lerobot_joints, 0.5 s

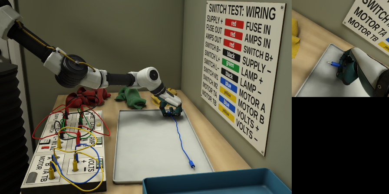R joints 17 47 53 22 -49 51, 412 -713 0, 8 4 -100, 43 -90 0, 0, tips 17 37 105, 21 52 107, 6 44 70, -10 40 62, -21 39 57. Torso joints 348. Base. Camera -767 -1109 503, 87 38 -31, 40 -92 0
{"j1.pos": 17.2, "j2.pos": 47.3, "j3.pos": 52.7, "j4.pos": 21.6, "j5.pos": -48.8, "j6.pos": 50.6, "grip.pos": 0, "thumb_x.pos": 17.1, "thumb_y.pos": 36.6, "thumb_z.pos": 105.2, "index_x.pos": 20.8, "index_y.pos": 51.9, "index_z.pos": 106.9, "middle_x.pos": 6.5, "middle_y.pos": 43.6, "middle_z.pos": 70.3, "ring_x.pos": -10.1, "ring_y.pos": 40.2, "ring_z.pos": 62.4, "little_x.pos": -21.0, "little_y.pos": 39.3, "little_z.pos": 56.7, "t1.pos": 347.6, "forward.pos": 0.0, "left.pos": 0.0, "turn_left.pos": 0.0}

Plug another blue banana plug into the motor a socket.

{"j1.pos": 14.5, "j2.pos": 50.3, "j3.pos": 58.8, "j4.pos": 23.8, "j5.pos": -52.7, "j6.pos": 52.7, "grip.pos": 0, "thumb_x.pos": 18.8, "thumb_y.pos": 44.5, "thumb_z.pos": 102.4, "index_x.pos": 20.6, "index_y.pos": 44.8, "index_z.pos": 103.4, "middle_x.pos": 6.5, "middle_y.pos": 43.6, "middle_z.pos": 64.3, "ring_x.pos": -10.0, "ring_y.pos": 41.1, "ring_z.pos": 57.8, "little_x.pos": -20.7, "little_y.pos": 39.3, "little_z.pos": 53.0, "t1.pos": 347.6, "forward.pos": 0.0, "left.pos": 0.0, "turn_left.pos": 0.0}
